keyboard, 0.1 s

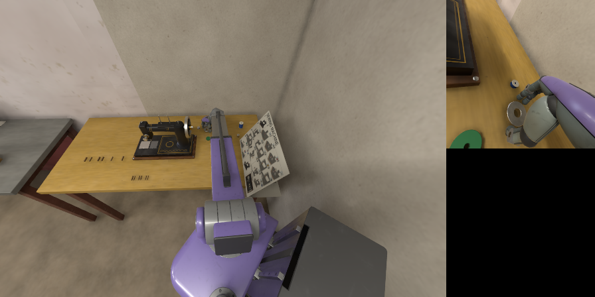R -121 854 851, 0 100 0, -67 0 75, 53, tips 15 14 122, 24 82 123, 6 82 123, -9 31 78, -18 32 70. Base. Head -55 52. Camera 1670, 0 79 61, 100 0 0

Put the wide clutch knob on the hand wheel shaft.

> x16 thumb 0 3 0 index 0 -4 0 middle 0 -4 0
